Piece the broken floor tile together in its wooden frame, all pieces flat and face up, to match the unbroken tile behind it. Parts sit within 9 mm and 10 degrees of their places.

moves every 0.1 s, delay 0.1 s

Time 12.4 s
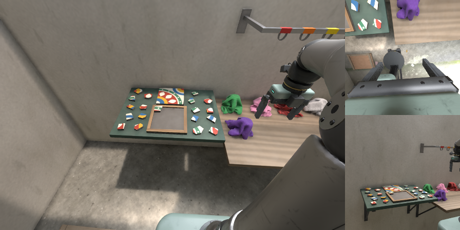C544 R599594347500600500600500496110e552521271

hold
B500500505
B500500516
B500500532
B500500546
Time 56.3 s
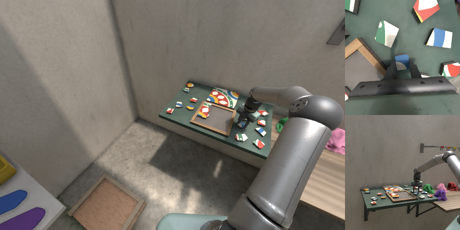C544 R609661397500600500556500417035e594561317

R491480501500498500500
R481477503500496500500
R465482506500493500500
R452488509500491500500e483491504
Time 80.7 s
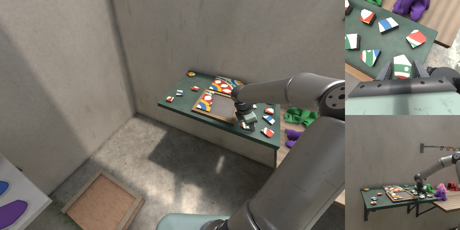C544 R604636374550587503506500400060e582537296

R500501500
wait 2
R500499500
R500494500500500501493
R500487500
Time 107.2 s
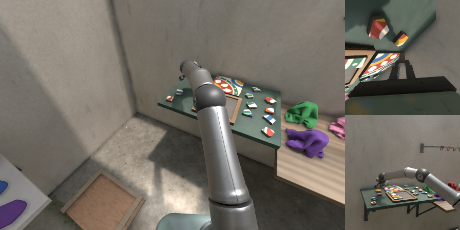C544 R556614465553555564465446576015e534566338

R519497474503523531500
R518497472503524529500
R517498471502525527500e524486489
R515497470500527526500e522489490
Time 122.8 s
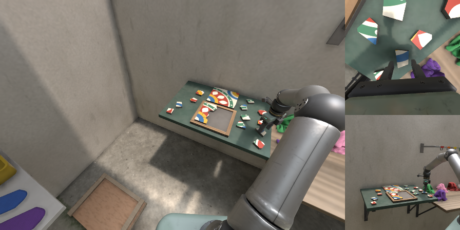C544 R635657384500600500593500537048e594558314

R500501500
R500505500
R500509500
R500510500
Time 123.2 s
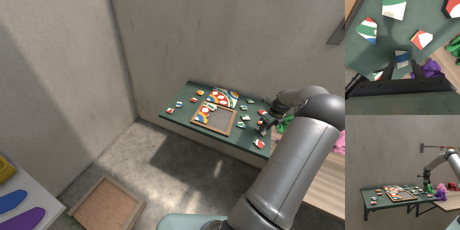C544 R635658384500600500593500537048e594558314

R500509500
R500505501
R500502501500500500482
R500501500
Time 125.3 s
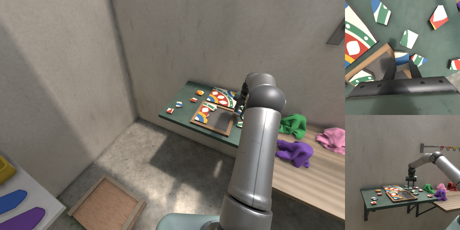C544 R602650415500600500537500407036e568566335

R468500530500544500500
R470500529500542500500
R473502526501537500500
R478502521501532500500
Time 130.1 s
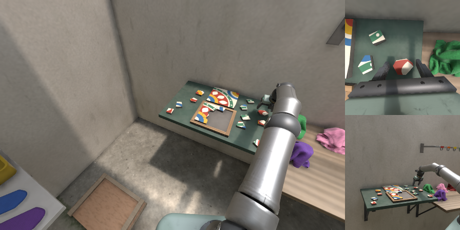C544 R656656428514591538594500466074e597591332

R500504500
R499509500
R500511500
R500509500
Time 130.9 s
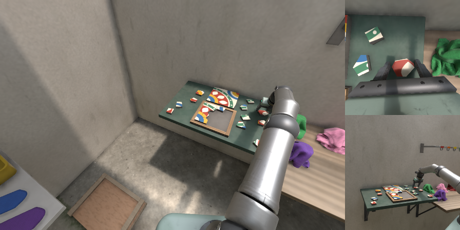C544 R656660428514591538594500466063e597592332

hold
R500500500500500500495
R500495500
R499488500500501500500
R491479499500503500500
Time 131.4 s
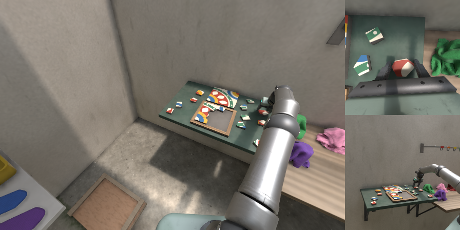C544 R656658428514591538594500465063e597591332

R480475499500506500500
R463480499499511500500
R450489498499516500500
R444495497500518500500
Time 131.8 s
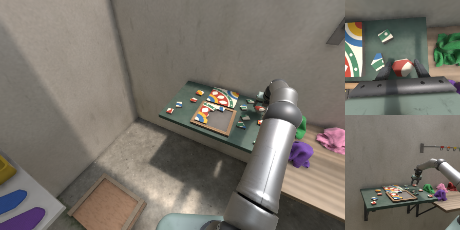C544 R644651428519591536588500453063e590578332

R443498496500518500500
R441500495499518500500
R440499494499518500500
R440499494500518500500
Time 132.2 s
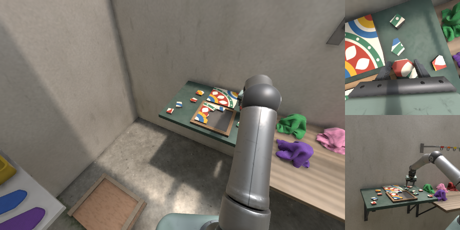C544 R615650425529591528570500428063e561561334

R439500493500518500500
R438501492499519500500
R440500492499518500500
R445501493500516500500
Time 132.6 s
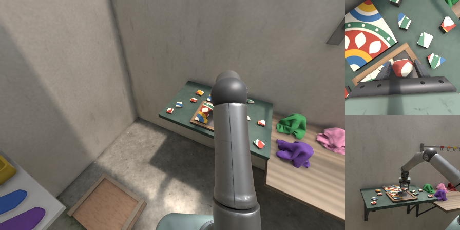C544 R588650422536591519547500412063e538558334

R454501494500513500500
R467503495500509500500
R480503497500506500500
R491502498
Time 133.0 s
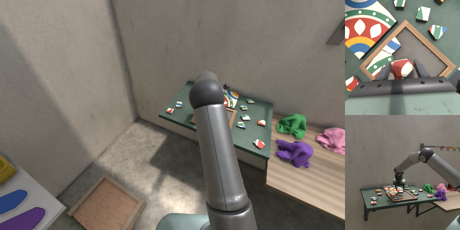C544 R572651419539591513533500406063e527559333

R497500500
hold
hold
R502504501500501501500
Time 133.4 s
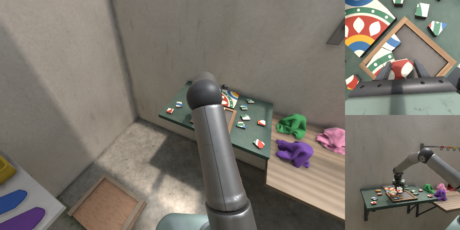C544 R572651419539591513533500406063e526559333

R503508501
R502509501
R499507501
R498506502
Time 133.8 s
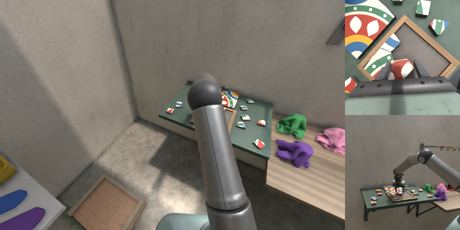C544 R572654420538592513532500405063e527561334

R497505503
R498504502
R499504501
R499502501
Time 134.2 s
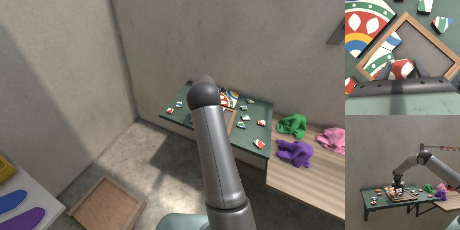C544 R572656421538592513532500405063e526562335

R499501501500500500510
R500500500500500500506
hold
hold
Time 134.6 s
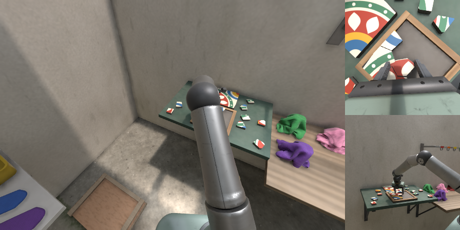C544 R572657421538592513532500405069e526563335

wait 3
R500497500
R501494501500499500487
R509490503500495500500
R521488507499490501500
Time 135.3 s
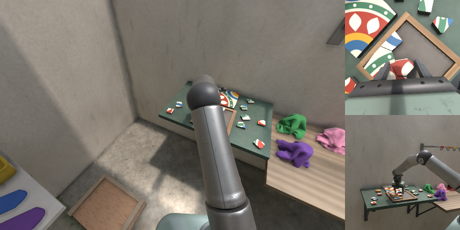C544 R572655421538592513534500406056e528561335

R538490513497482503500
R552495518496475504500
R559498520497471504500
R559500521499470503500
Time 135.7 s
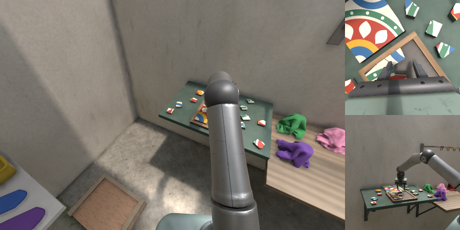C544 R590651428529594519561498421056e550563337

R559501521500469502500
R558501520500470501500
R552503518501473500500
R543506515502478500500
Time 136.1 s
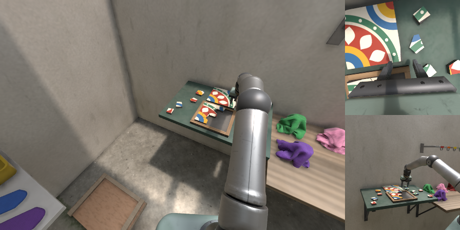C544 R616651437515595528590499455056e575578339

R530510510502484500500
R518512507502490500500
R508507504
hold
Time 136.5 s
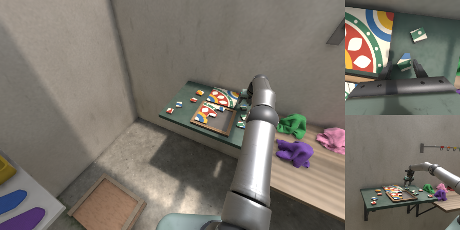C544 R628656441508594533597500476056e584592340

hold
hold
R499505501500499500500
R499510501
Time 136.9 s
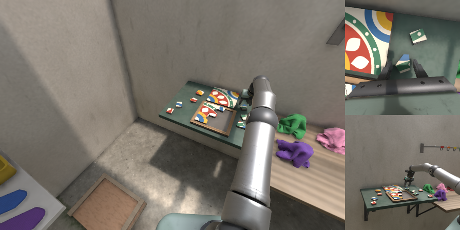C544 R628656441508594533597500475056e584591340

R499512500
R499510500
R500506500
R500503500500500499484
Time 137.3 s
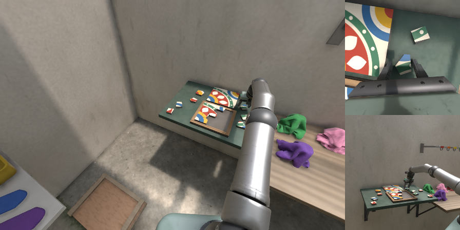C544 R627660441508594534597500476056e584593340

hold
R500500500500500500500
hold
R500499500500500500495
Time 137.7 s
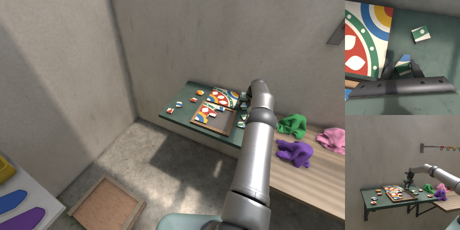C544 R628661441508594534597500476045e584593340

R499494500
R499487500500501500500
R494480499500506500500
R486476497500512500500
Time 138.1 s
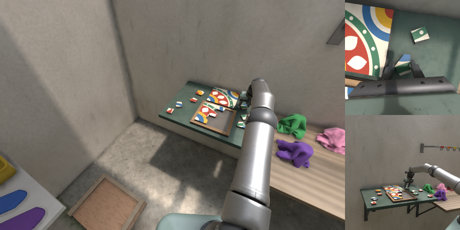C544 R627657441509594533597500474045e582589340

R474480493500522500500
R464489490499530500500
R457495486499534500500
R456498483500535500500
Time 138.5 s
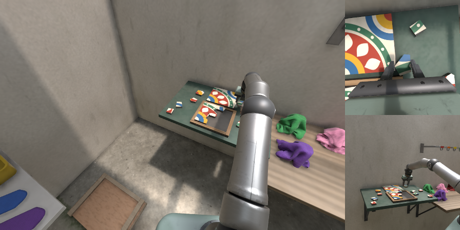C544 R614650437520594528581500441045e566573340

R454499480500535500500
R452501480500535500500
R455501481500531500500
R461502483499526500500
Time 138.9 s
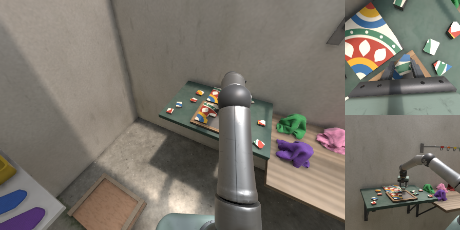C544 R594650429532594514540500409045e544566339

R472502488500518500500
R482503493500511500500
R492501496500506501500
R497500499
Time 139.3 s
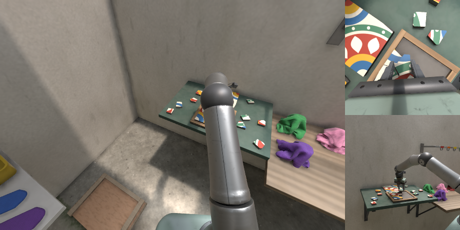C544 R583651424534594506517500401045e537566339

hold
hold
R501504500
R502508500
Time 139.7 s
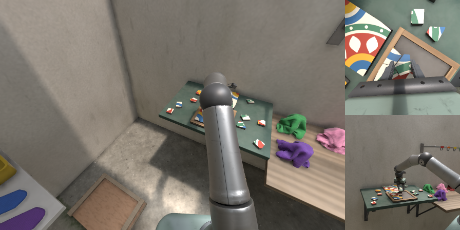C544 R582651424534594506516500401045e537566339

R501509501
R499508502
R497507503
R496505504
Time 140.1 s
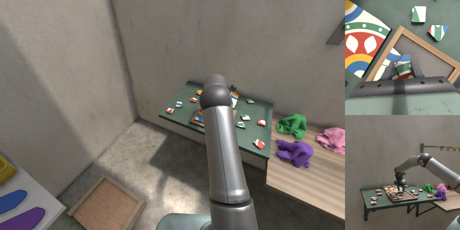C544 R583655424534594506516500401045e537568340

R496503503
R497503501
R499503500
R500502500499500500510
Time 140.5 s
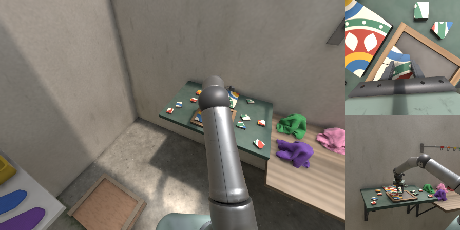C544 R581656425534594506516500401045e537569341

R500501500499500500506
hold
hold
hold
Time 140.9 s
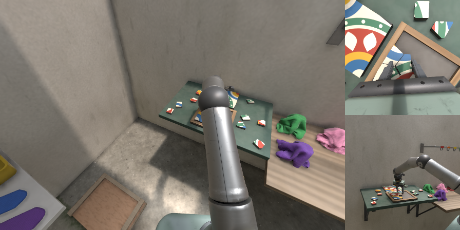C544 R581657425534594505516500401051e537570341

hold
R500497500
R499494501501500500532
R497489507505504502500
R494486516509509505500
R490484529516516509500
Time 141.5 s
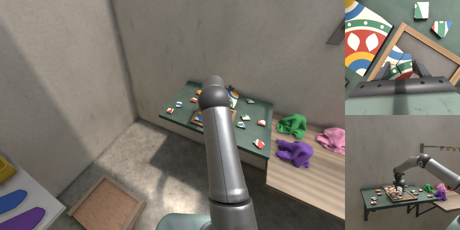C544 R580653428532594509512505401083e537568340

R485486540522523513500
R482490545523526517500
R481493546523526520500
R482494545522526521500
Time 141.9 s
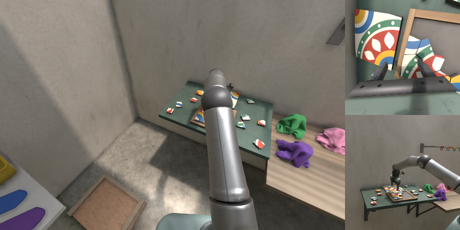C544 R573648445518594530473534410083e541573343

R482496544521525523500
R482499544520524525500
R483500543519524527500
R482504541518523529500
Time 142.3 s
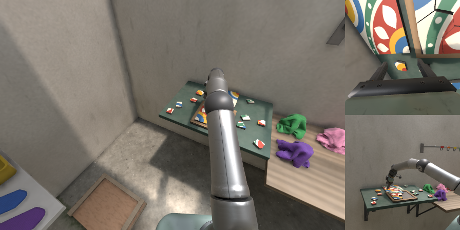C544 R566646462503586551434540436083e544579346

R484507538516521529500
R487512533514518527500
R489515527511514523500
R493515518508509517500
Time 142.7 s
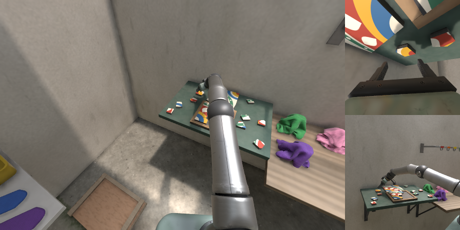C544 R558650480488568572405513473083e550596350

R496513511505505511500
R499508505
R499504502501501502500
hold
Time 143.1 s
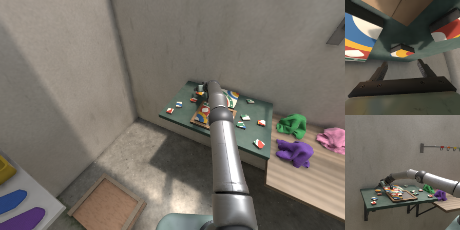C544 R557655484484562577402501480083e552601351

R500500500
R500501500
R500505499
R500510499500500499500
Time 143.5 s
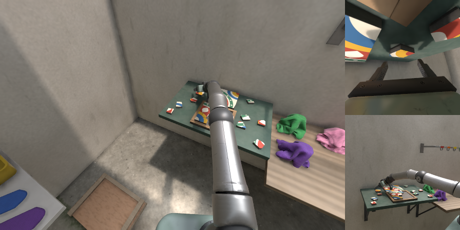C544 R557655484484561577402500480083e552601351

R500513500
R499514500
R500509500
R501504500
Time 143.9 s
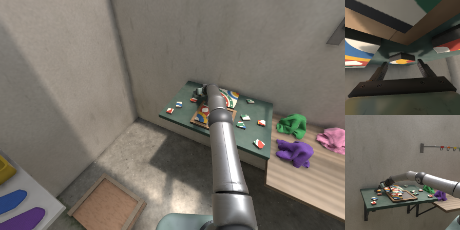C544 R557661484485561577402501480083e552604351

hold
hold
R500500500500500500482
hold
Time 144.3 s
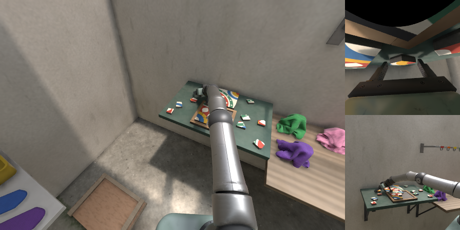C544 R557661484485561578402501480072e552604351

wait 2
R500499500500500500492
R499494500
R499487500
R500484500
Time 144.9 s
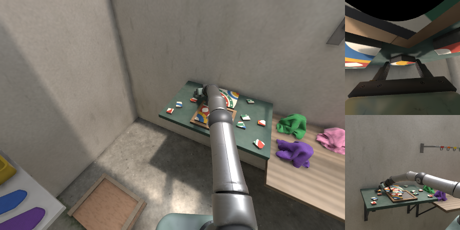C544 R557659484485561577402501480072e552603351

R500485500
R500491500
hold
hold
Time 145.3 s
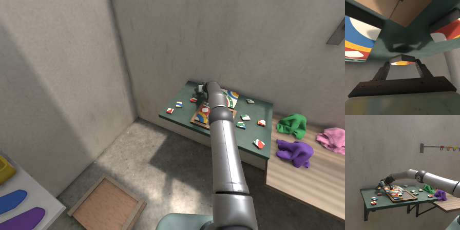C544 R557655484485561577402501480072e552600351

R496495493500498500500
R491491485500494500500
R484490472500490500500
R477495461499487500500
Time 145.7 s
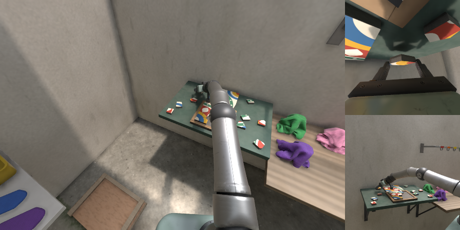C544 R554652479480561577403501474072e554587348

R473496454499485500500
R473499452499484501500
R474501450499483501500
R475501450500483500500
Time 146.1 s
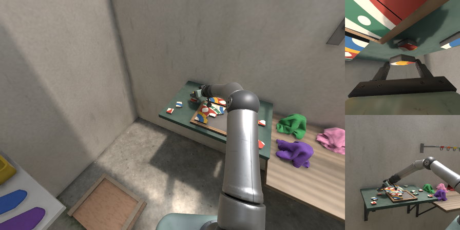C544 R542651459464562570411500454072e566569338

R479504455500486500500e527485482
R484507463499488501500
R489510473499491501500
R493512483500495500500
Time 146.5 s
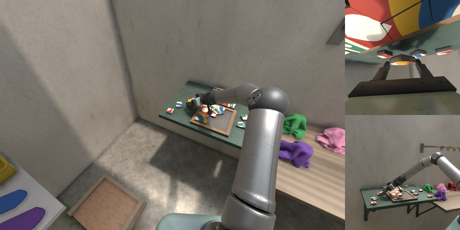C544 R534653441450562561423500437072e575564331

R497515492500498500500
R500515497
R500512500
R501509500
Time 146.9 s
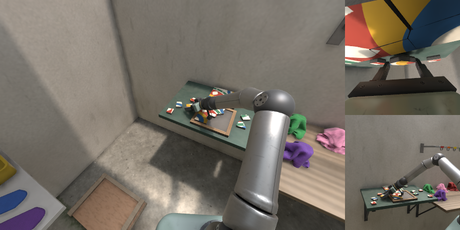C544 R532658437448562560425500434072e578567332

R501505500
R500502500500500500511
hold
hold
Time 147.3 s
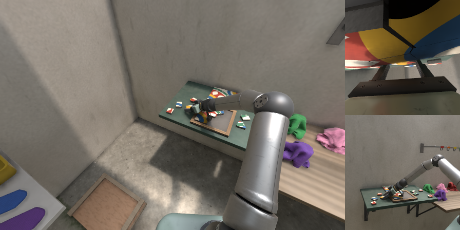C544 R533661437448562560425500434083e579569333

hold
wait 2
R500495500
R500489500
R500485500
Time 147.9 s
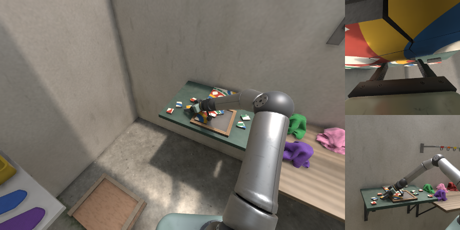C544 R532658437448562560425500434083e578567332

R500484500500499499483
R498487501498497495500
R497492503497495489500
R495494504494489481500
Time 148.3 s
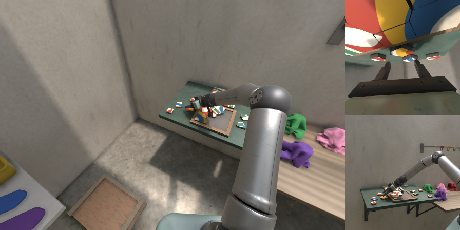C544 R532653438451567556428505431066e569561332

R496493504491484475500
R496493502490481472500
R499498500488479472500
R501504498486478473500
